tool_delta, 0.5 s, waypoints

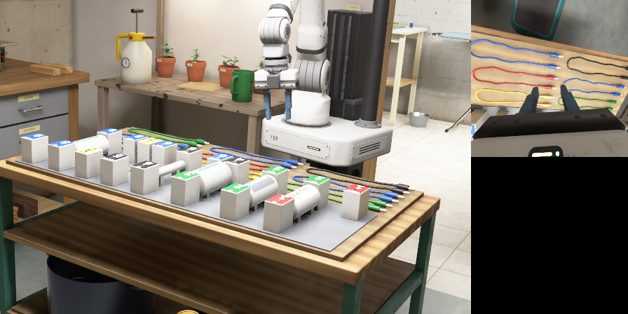R 139 399 1816, 12 99 -4, 95 -12 -29, 44. Base. Camera 1424, 2 28 96, 100 -6 0

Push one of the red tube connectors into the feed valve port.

R467498535485492433484 B500500500
